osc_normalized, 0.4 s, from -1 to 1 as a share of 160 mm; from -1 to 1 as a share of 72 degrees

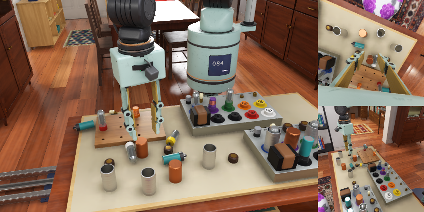R 808 -477 157, -2 2 -100, 23 -97 -2, 56. Base. Camera 1454 -517 617, -85 11 -52, 15 99 -3

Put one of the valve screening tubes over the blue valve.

[0.308, -0.504, -0.051, -0.006, -0.001, 0.013, 0.37, 0.000, 0.000, 0.000]
